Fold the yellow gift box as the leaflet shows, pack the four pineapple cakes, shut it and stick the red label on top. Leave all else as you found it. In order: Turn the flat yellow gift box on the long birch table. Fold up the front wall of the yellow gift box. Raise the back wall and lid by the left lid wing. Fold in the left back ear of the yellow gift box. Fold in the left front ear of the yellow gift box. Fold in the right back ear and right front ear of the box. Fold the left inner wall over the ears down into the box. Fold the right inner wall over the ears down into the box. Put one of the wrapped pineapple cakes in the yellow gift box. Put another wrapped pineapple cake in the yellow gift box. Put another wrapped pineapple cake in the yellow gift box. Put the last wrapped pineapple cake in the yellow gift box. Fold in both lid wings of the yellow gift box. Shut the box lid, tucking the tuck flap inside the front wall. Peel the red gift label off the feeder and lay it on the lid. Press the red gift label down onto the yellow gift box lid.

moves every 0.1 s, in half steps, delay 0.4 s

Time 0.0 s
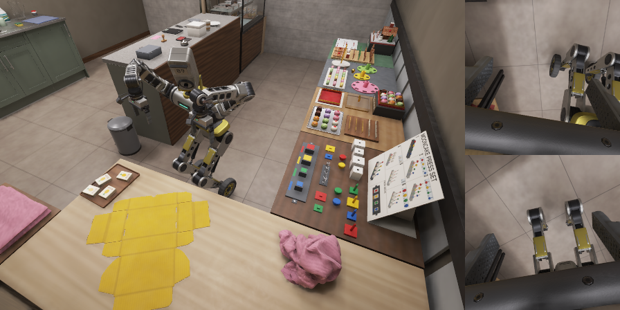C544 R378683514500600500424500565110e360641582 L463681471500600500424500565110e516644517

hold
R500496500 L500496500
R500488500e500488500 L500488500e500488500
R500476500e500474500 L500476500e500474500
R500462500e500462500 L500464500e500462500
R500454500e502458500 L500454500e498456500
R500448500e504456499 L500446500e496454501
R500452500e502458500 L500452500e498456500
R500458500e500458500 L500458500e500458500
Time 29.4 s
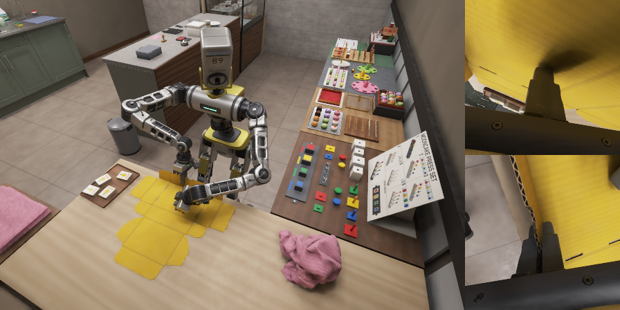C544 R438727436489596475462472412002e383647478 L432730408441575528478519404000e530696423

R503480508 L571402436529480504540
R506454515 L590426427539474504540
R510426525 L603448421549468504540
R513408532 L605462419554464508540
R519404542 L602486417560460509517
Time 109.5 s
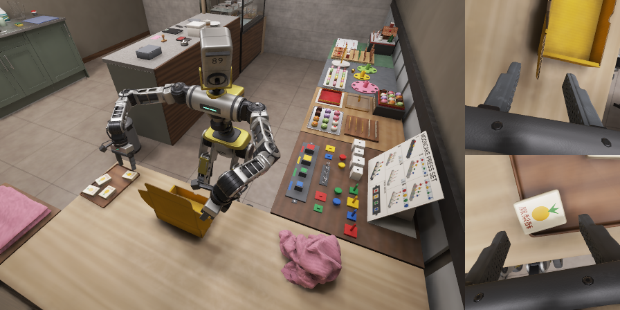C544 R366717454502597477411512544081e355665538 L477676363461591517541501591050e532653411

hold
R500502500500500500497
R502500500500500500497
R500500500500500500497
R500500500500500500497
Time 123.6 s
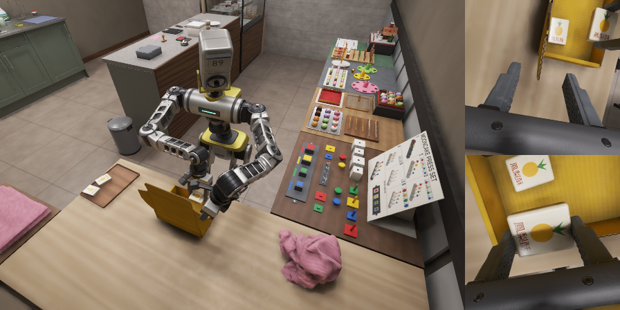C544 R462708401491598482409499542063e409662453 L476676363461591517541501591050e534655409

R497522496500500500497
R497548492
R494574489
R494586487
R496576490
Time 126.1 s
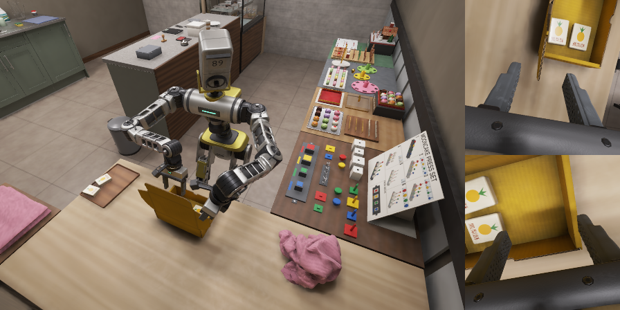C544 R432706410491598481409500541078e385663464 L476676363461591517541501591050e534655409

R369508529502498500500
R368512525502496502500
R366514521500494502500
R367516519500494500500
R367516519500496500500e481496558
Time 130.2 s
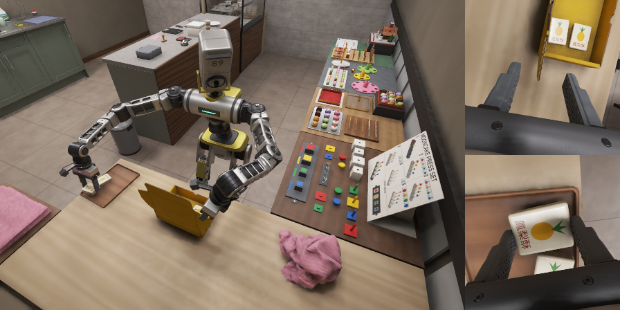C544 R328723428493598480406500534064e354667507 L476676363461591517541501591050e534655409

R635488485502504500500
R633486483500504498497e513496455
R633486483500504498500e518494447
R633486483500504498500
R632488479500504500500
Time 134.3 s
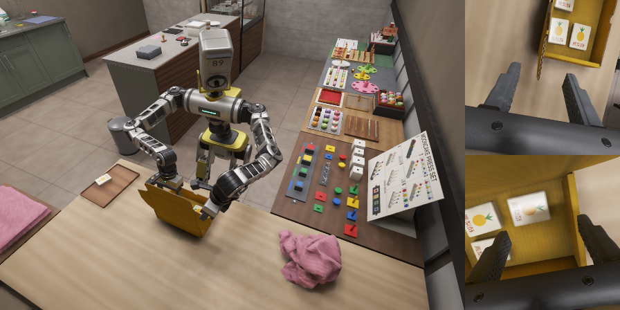C544 R429707401491598481409500541078e388663462 L476676363461591517541501591050e534655409

R386508563502474500500
R383510555502460500500
R382514549502448500500
R382514547500440500500
R382514545500436502500
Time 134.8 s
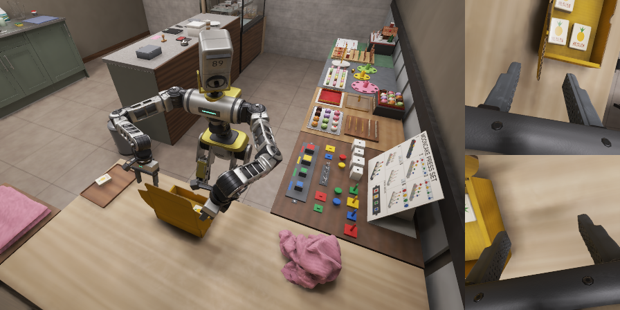C544 R404706417492598480407500538080e364663484 L476676363461591517541501591050e534655409

R382514545500436502500e484490577
R381516543500436500500
R379514543500436500500
R380514545500436502500
R386514545500438502500
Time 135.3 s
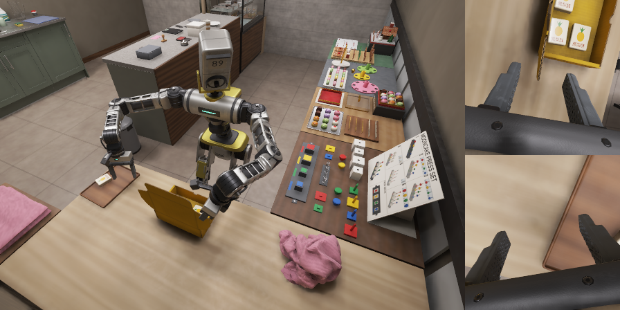C544 R369710432503598479401500485081e353664512 L476676363461591517541501591050e534655409

R411512536500450502500
R439508524500464502500
R469504511500480502500
R488502504
hold
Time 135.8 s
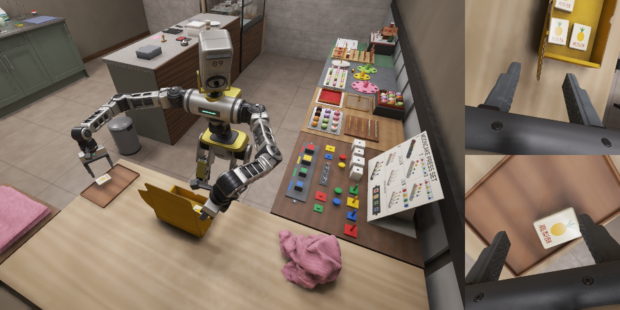C544 R338713444514598484424500435081e351663522 L476676363461591517541501591050e534655409

hold
R503516495
R505536493
R507556491
R507564491e503514491
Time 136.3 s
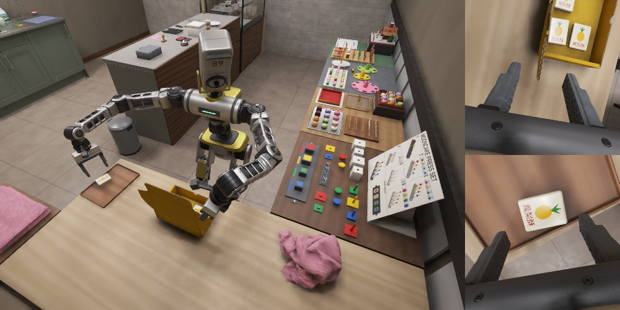C544 R332714446515598486433500426081e351663521 L476676363461591517541501591050e534655409

R505556495
R502540500500500500497
R500520500
R500506500500500500497
R500500500500500500497
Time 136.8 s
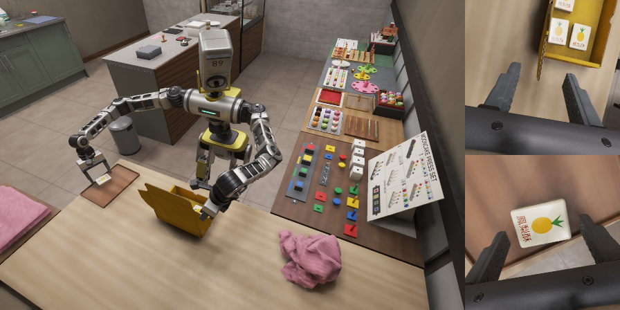C544 R333725445515598486433500426081e352666519 L476676363461591517541501591050e534655409

R500500500500500500497
R500500500500500500497
R500500500500500500497
R500500500500500500497
R500500500500500500497
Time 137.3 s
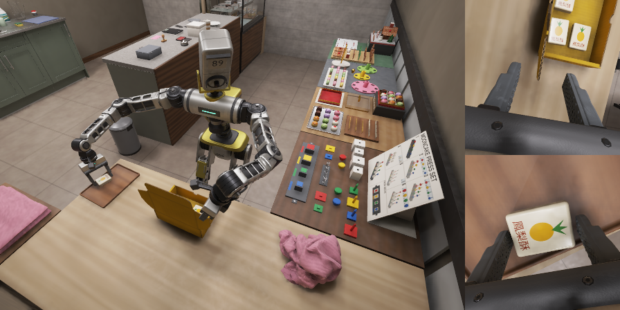C544 R334730444515598486433500426075e352668518 L476676363461591517541501591050e534655409

R500500500500500500497
R500500500500500500497
R500500500500500500497
hold
R500500500500500500497
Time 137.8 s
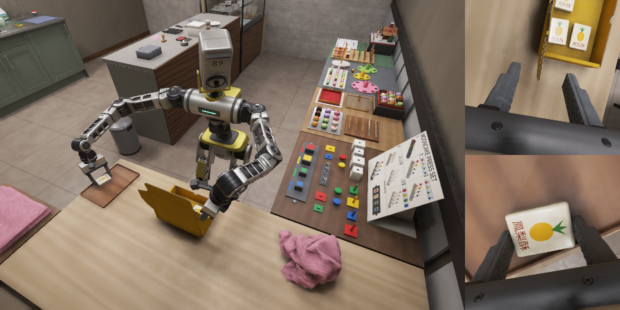C544 R334730444515598486433500426066e352668518 L476676363461591517541501591050e534655409

hold
R500500500500500500497
R500494500
R502470502500500500497
R511442502498504500500
R541424493500518500500
R574422480500536500500
R600444466500552500500
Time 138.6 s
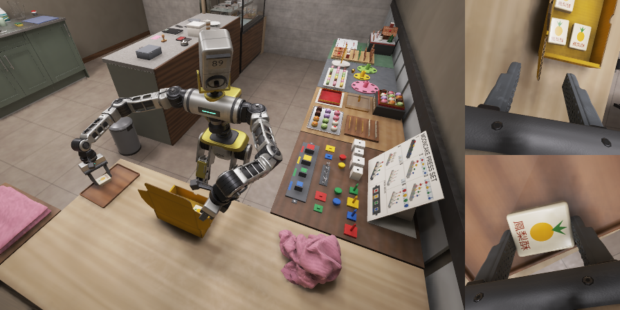C544 R334729445515598486433500426064e352668518 L476676363461591517541501591050e534655409

R615468457500562500500e500488486
R622482452500568498500e503494465
R624484452500570498500
R624486452500570498500
R622484450500568498500
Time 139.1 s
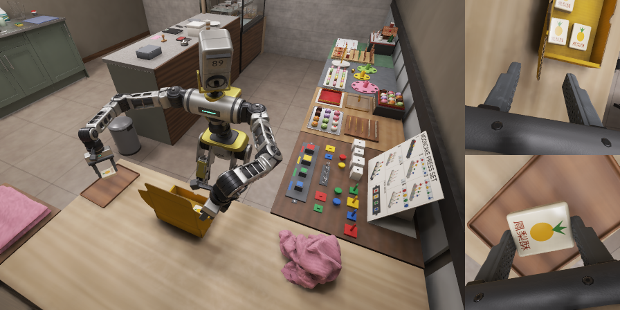C544 R351712440510598482414499449063e351663522 L476676363461591517541501591050e534655409

R622484452500566498500
R622486454500564498500e542496392
R625490456500550498500
R625494460500536498500
R626500464500520500500
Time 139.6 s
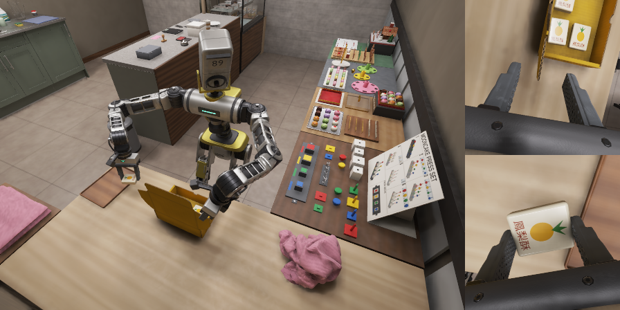C544 R383708427498598479400499508063e354663506 L476676363461591517541501591050e534655409

R628504467
R629506469
R623506470500500498500e584498430
R599506476e571496448
R569502485
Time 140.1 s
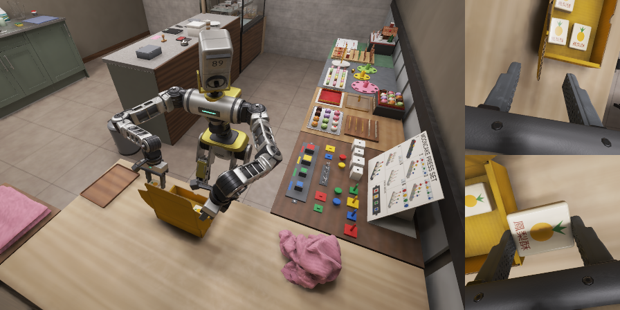C544 R417707416491598481409499541063e369664478 L476676363461591517541501591050e534655409

R533500493
hold
R500500500
R500500500
R500504500500500500497
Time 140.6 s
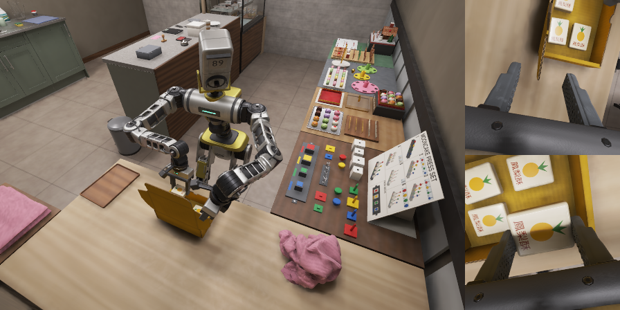C544 R443708410491598481409500542063e388664462 L476676363461591517541501591050e534655409

R499522496
R497546492
R494572489
R494586487500500500497
R496576490
R499552496
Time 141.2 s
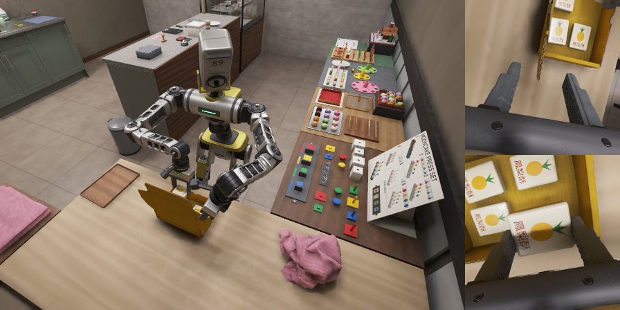C544 R443709410491598481409500542063e389665461 L476676363461591517541501591050e534655409

R500530498
R500518500498500500515
hold
R498502500500500500500
hold
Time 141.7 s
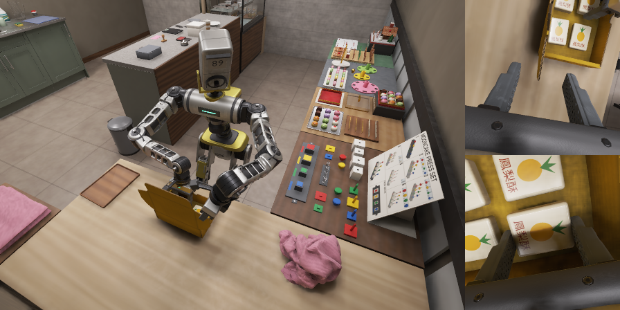C544 R442727407491598482409500542063e391674462 L476676363461591517541501591050e534655409

R500494500e498490498
R503470504e495478497
R501440508500498500497
R492408515496492499500
R475394520489484496497
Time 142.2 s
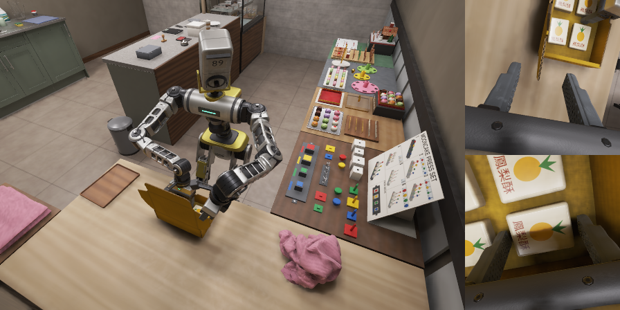C544 R442730407491598481409500542078e391675463 L476676363461591517541501591050e534655409

R437410526476466490500
R405438529463446486497
R388460532457438483500e367506657
R389470530459438482497
R404474519461442484500
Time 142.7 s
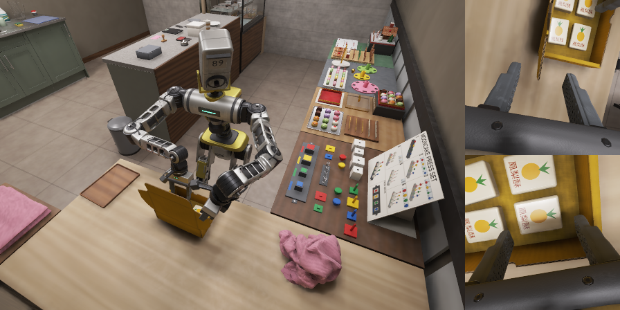C544 R440713410494597477407503536072e385667464 L476676363461591517541501591050e534655409

R420476507461444486497
R437476488461446486500
R456476464461446486497
R473476448459444486500e515548479
R488476435457440485497
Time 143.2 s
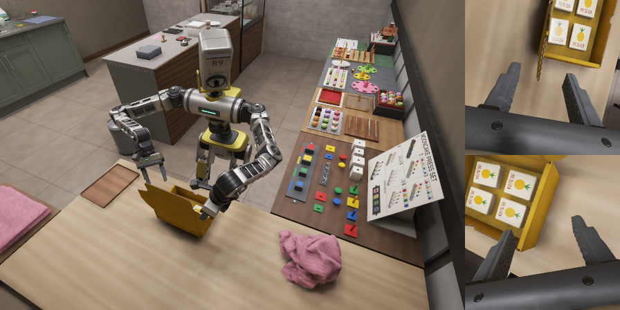C544 R414701417528582449404521480066e356668502 L476676363461591517541501591050e534655409

R495478430459440484500
R498478438466452487497
R499484454474464492500
R498490476483480497497
hold
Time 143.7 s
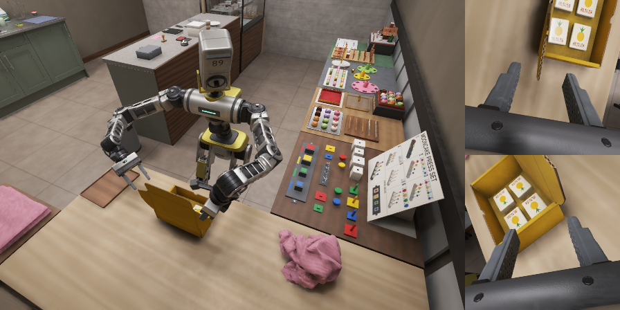C544 R403694407565556448431516430057e357677506 L476676363461591517541501591050e534655409

hold
hold
hold
hold
R509506493502496500493 L494516501504498499494
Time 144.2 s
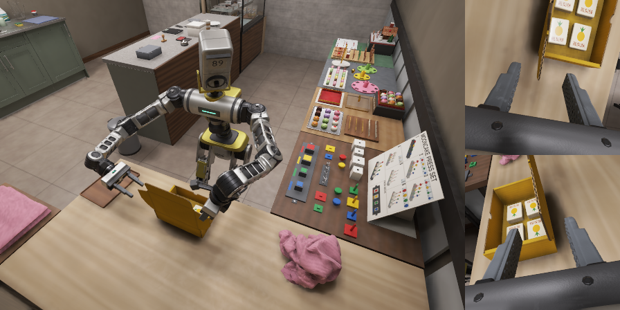C544 R403690397582540460455504411051e365680490 L476676363461591517541501591050e534655409

R522514484502492500500 L488534502508496497500
R537520476 L481554505508496497500
R543522477 L475560510
R538518484 L480552511502498500500
R529512489500500500460 L485534508502500500460
